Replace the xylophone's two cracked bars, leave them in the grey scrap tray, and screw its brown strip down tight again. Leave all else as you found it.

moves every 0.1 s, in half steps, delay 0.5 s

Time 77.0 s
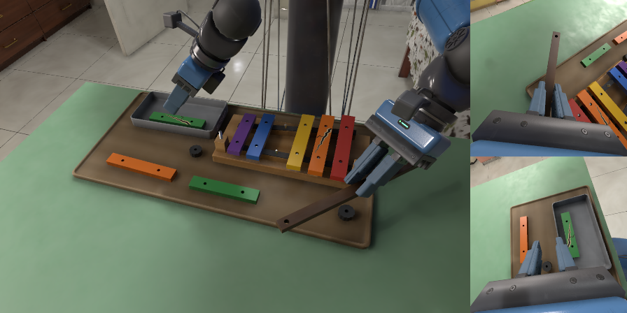C548 R463602379439579510531512594035e494566456 L539606326443578472457500590017e592561420

R525558453516500496500
R515554476514500497500
R507540492
R500522500501500497500
hold
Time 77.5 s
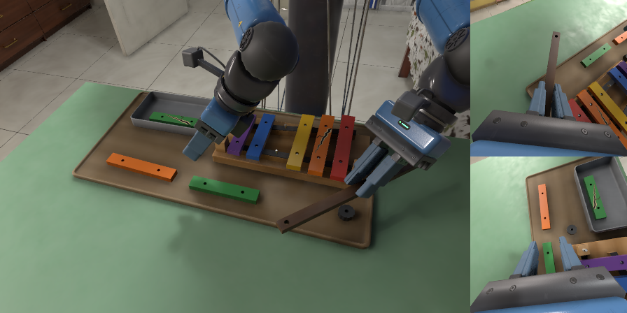C548 R475606352444582511532509594042e498558427 L539606326443578472457500590017e592561420

R499500503
hold
hold
R500508500
R500520500
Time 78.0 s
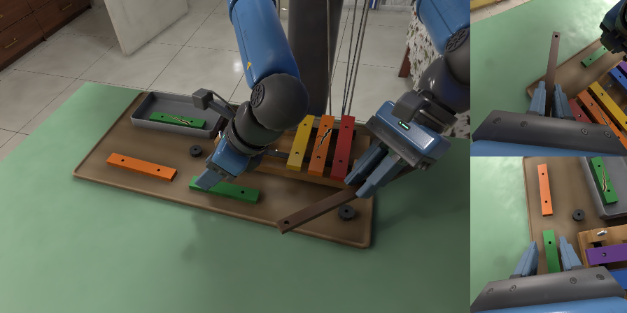C548 R478617347446582519533500595042e501549413 L539606326443578473457500590017e593561420

R498526501
R498526501
R500524500
R500520500500498500477
R501514502
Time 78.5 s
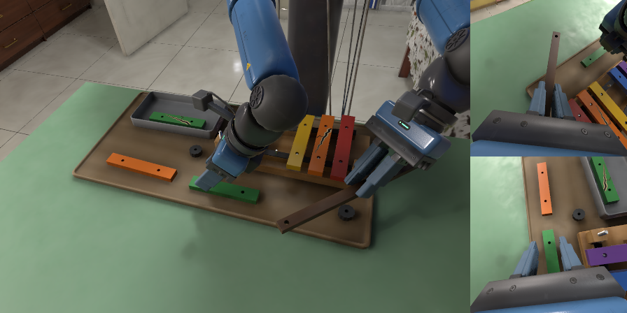C548 R478619347446582518532500595042e501550413 L539606326443578473457500590017e593561420

R500506500500500500500
hold
R500498500
hold
hold
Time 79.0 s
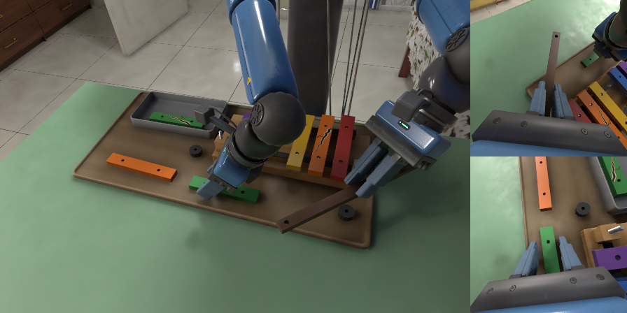C548 R478625347445582518532500595042e501547411 L539606326443578473457500590017e593561420

R500500500500500500492
hold
R500498500
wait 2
R501490502
R501478502
R505458502500492500500
